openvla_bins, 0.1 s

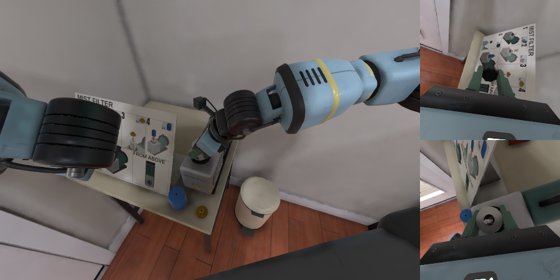R -41 27 470, -52 39 76, 44 -65 63, 43. L -267 23 349, -57 13 81, 28 -90 34, 30. Base. Head -12 46. Camera 1306, 0 -70 -72

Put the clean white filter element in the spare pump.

129 128 128 128 128 128 88 128 128 128 128 128 128 48 128 128 128 128 128
